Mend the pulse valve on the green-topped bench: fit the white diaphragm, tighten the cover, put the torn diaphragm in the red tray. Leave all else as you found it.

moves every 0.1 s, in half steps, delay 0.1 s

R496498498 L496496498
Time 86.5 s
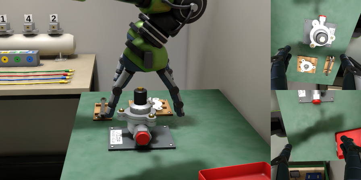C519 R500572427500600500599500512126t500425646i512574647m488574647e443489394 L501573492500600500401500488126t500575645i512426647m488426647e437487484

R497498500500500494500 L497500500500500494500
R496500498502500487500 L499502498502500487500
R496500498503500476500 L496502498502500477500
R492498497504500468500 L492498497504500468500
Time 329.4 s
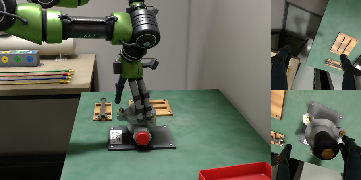C519 R492593481501600500551500414126t500425646i512573647m488572648e418521446 L496568587500600499533499406126t500575645i512427647m488426647e416520561

R550500509
R560498530i500496501
R560498541
R535498544i500499501
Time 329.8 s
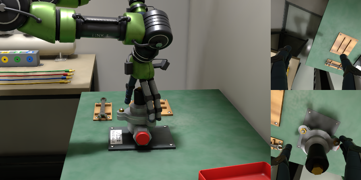C519 R502593485500600500551500414126t500425646i512568648m488574647e428520449 L497569587500600499533500406126t500575645i512427647m488426647e416520562

R507498539i500504499
R484498522i500506498
R479498503
R477498491
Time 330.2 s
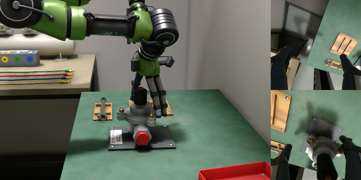C519 R502592490501600500551500414126t500425646i512572647m488577645e429519450 L497569587500600499533499406126t500575645i512427647m488426647e416520561

R475502487m500496502
R474502485m500495502
R470504484m500494503
R467502484m500491504
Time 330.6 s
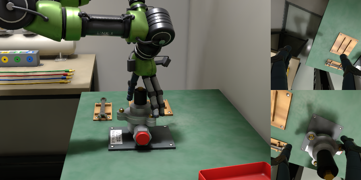C519 R500593488501600500553500415126t500425646i512573647m488582643e426520449 L497569587500600499533499406126t500575645i512427647m488426647e416520561

R470500487m500487506
R474500488m500486506
R475502487m500486506
R475504487
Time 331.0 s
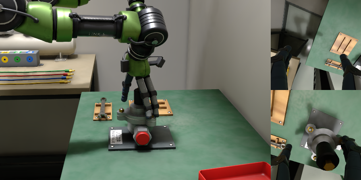C519 R496592486502600500552499415126t500425646i512578645m488574647e423521448 L497569587500600499533499406126t500575645i512427647m488426647e416520561

R471504485i500495503m500491503
R471504485i500491504m500495501
R474502485i500488506m500504498
R490502479i500486506m500508497
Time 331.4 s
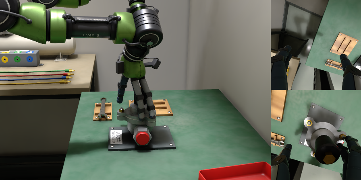C519 R492593483501600500551499414126t500425646i512579645m488566649e418521446 L497568587500600499533499405126t500575645i512427647m488426647e416520561

R513500475i500488505
R535502488
R552500508i500494502
R560498530i500496501
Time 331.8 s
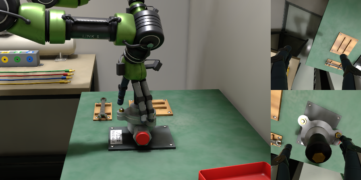C519 R496593481500600500551500414126t500425646i512572648m488573647e422521447 L497568587500600499533499405126t500575645i512427647m488426647e416520562

R558498542
R535498544i500499500
R506498537i500505498
R486498520i500506498
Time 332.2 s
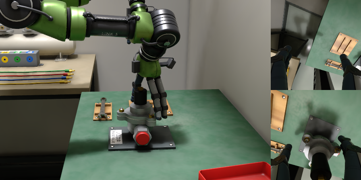C519 R503593488500600500551500414126t500425646i512569648m488575646e431519450 L497569587500600499533499406126t500575645i512427647m488426647e416520561

R479498503
R475498493
R475500487m500495502
R475502487m500494502
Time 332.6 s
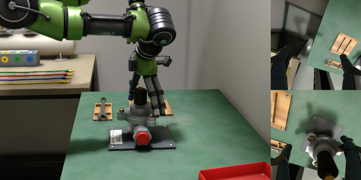C519 R501592489501600500552500415126t500425646i512573647m488578645e428520449 L497569587500600499533499406126t500575645i512427647m488426647e416520561

R471504485m500493503
R467502484m500490504
R470500487m500487506
R473500487m500485506
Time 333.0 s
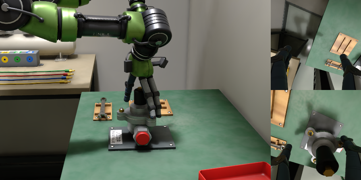C519 R497592486501600500552500415126t500425646i512574647m488580644e424520448 L497568587500600499533499405126t500575645i512427647m488426647e416520561

R474502488m500486505
R475504487
R471506485i500495502m500492503
R471504485i500491504m500497501
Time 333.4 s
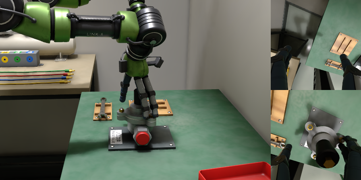C519 R494592485501600500552499415126t500425646i512582643m488567649e421521447 L497569587500600499533499406126t500575645i512427647m488426647e416520561

R474502485i500488505m500505499
R490500479i500487505m500507498
R509500474i500488504m500507498
R513502478i500491503
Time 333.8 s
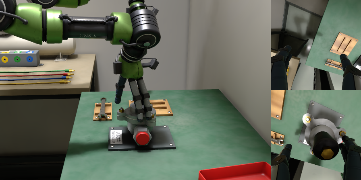C519 R492593481501600500551500414126t500425646i512573647m488572648e418521446 L496568587500600499533499406126t500575645i512427647m488426647e416520561

Ri500494502m500502499
R503500495i500497501
Ri500499501
Ri500501500
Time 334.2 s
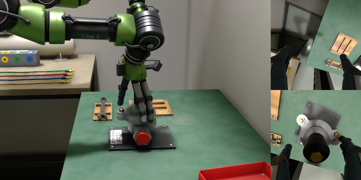C519 R494593480500600500551500414126t500425646i512568648m488574647e419521446 L497569587500600499533499405126t500575645i512427647m488426647e416520562

Ri500502500
R510498505i500503499
R530498516i500504499
R549498529i500504499
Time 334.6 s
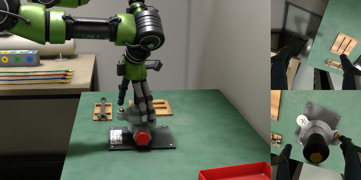C519 R495593481500600500551500414126t500425646i512572647m488574647e421521447 L497568587500600499533499406126t500575645i512427647m488426647e416520562

R560498538i500502499
R547498542
R519498540
R494498529
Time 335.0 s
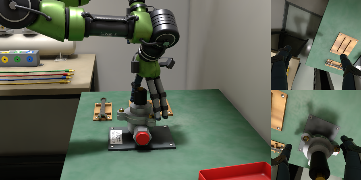C519 R504593488500600500551500414126t500425646i512574647m488574647e431519450 L497569587500600499533499406126t500575645i512427647m488426647e416520561

R481498511
R476498497
R475500490m500496501
R475502487m500495502
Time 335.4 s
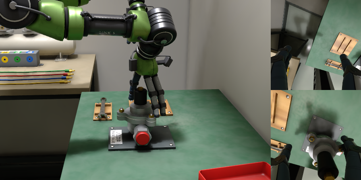C519 R501592489501600500552500414126t500425646i512574647m488578645e428520450 L497569587500600499533499406126t500575645i512427647m488426647e416520561

R473504484m500494502
R470504484m500492503
R468502485m500488505
R471500488m500486506
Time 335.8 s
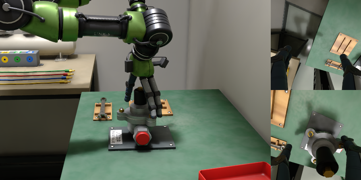C519 R498593487501600500552500415126t500425646i512575646m488581643e424520448 L497569587500600499533499405126t500575645i512427647m488426647e416520561

R474500488m500485506
R477504488i500498501
R474504485i500495502m500491503
R471504485i500492504
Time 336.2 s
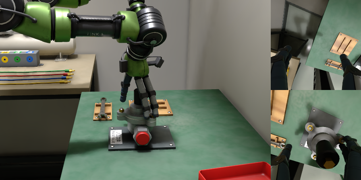C519 R495592485501600500552499415126t500425646i512582643m488568649e421521447 L497569587500600499533499406126t500575645i512427647m488426647e416520561

R471502485i500488505m500502500
R483502483i500487506m500506498
R502500477i500486505m500507498
R524502482i500489504m500505498
